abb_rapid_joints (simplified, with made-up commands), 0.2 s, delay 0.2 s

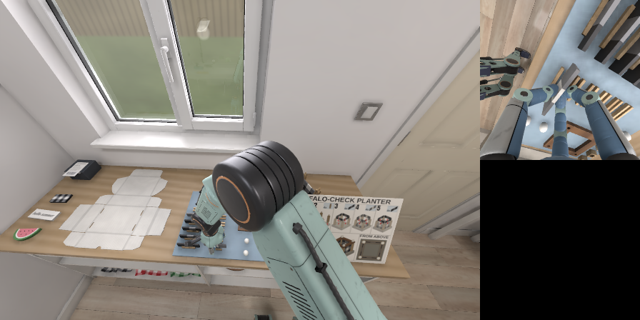R joints -46 42 110 -14 22 57, 303 340 50, 1 1 -100, 100 1 1, 0, tips 0 -11 145, 3 5 145, -6 5 144. Torso joints 284. Base. Camera 55 216 790, 73 5 -69, 6 -100 0
MoveAbsJ [-45.6,42.2,110.2,-13.8,22.5,57.4], v10, fine, tool0;
g_MoveTo 0.0;
Set_thumb [0.0,-10.5,145.2];
Set_index [2.8,4.7,145.0];
Set_middle [-6.4,4.6,143.9];
Set_torso [284.2];
Set_base [0.0,0.0,0.0];

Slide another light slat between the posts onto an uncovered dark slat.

MoveAbsJ [-39.4,36.5,109.0,-10.3,28.8,45.1], v300, fine, tool0;
g_MoveTo 48.8;
Set_thumb [0.0,24.0,117.5];
Set_index [-33.3,-19.5,98.9];
Set_middle [30.3,-17.4,101.7];
Set_base [-0.2,0.2,0.0];
